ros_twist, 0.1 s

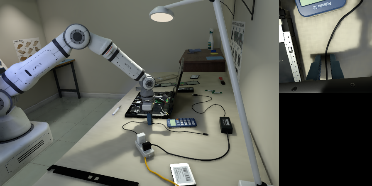R 410 -519 12, 0 0 -100, -100 -8 0, 18. Base. Camera -424 -766 505, 88 31 -35, 30 -95 -9

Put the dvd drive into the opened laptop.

twist: {linear: {x: 0.000, y: 0.000, z: 0.000}, angular: {x: 0.00, y: 0.00, z: 0.00}}
gripper: {position: 0.015}
cmd_vel: {linear: {x: 0.000, y: 0.000}, angular: {z: 0.00}}
